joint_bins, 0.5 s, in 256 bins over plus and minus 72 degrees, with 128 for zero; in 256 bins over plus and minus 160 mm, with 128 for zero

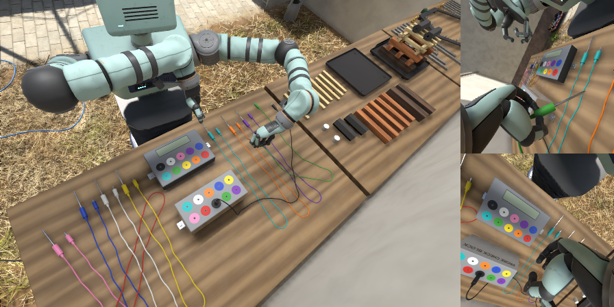R joints 140 37 -77 113 -118 97 89, 444 66 1034, 92 2 -40, -39 26 -88, 11, tips 14 23 91, 15 56 92, 5 37 63. L joints 91 83 -59 94 -71 81 85, 561 232 956, 24 -12 -96, 14 99 -9, 2, tips 14 -29 90, 15 -48 91, 5 -37 53. Torso joints 120. Base. Camera 794 -104 1584, -35 32 -88, 46 88 14

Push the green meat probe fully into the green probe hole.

128 128 128 128 128 128 128 33 128 128 128 128 128 128 128 128 128 136 104 135 122 114 95 119 1 128 128 128 128 128 128 128 128 128 128 128 128 128
